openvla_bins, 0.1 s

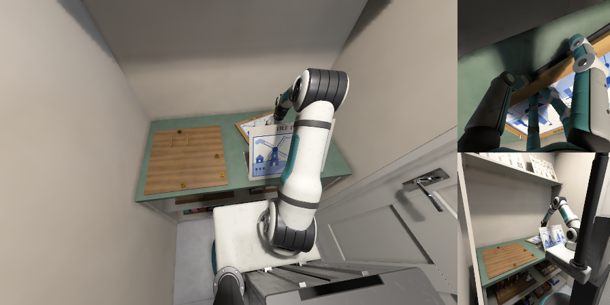R 273 -116 973, -2 54 84, -43 -77 48, 20, tips 0 -19 147, 89 -29 145, 11 13 146, -11 13 145, -89 -29 145. Base. Head -8 56. Camera 778, 0 -56 -83

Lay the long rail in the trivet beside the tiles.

129 129 128 128 128 128 8 128 128 128 128 128 128 128 128 128 128 128 128 128 128 128 128 128 128 128 128
